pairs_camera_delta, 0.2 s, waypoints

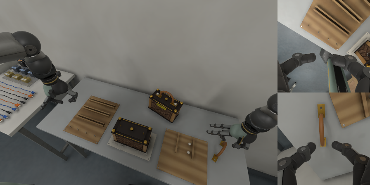R 452 247 634, 0 67 75, -75 -50 44, 29, tips 0 -24 145, 23 101 131, 0 23 146, -23 102 129. L -360 49 636, 0 66 75, 98 -13 12, 25, tips 0 22 129, 23 -98 133, 0 -21 131, -23 -103 129. Base. Camera 761, 0 -66 -75

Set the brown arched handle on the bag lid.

R: position x=+9 y=+12 z=+13 rotation rx=-0.2 ry=+1.4 rz=+0.9 grip=-1 thumb thumb_x=+0 thumb_y=+0 thumb_z=+0 index index_x=+0 index_y=+2 index_z=-2 middle middle_x=+0 middle_y=+0 middle_z=+0 ring ring_x=+0 ring_y=-1 ring_z=+0 | L: position x=+0 y=+0 z=+1 grip=+1 thumb thumb_x=+0 thumb_y=+0 thumb_z=+0 index index_x=+0 index_y=-4 index_z=-4 middle middle_x=+0 middle_y=+0 middle_z=+0 ring ring_x=+0 ring_y=+0 ring_z=+0 | base forward=+0 left=+0 turn_left=+0.0
